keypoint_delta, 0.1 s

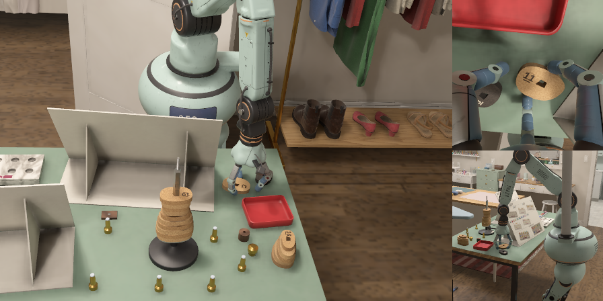R 141 975 1196, 0 100 -1, -98 0 22, 64, tips 0 -38 146, 35 20 147, -36 20 146. Base. Camera 991, 5 58 81, 100 -9 0

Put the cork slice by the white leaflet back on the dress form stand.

R500500500482500505519500496t500505499i492496498m508496498
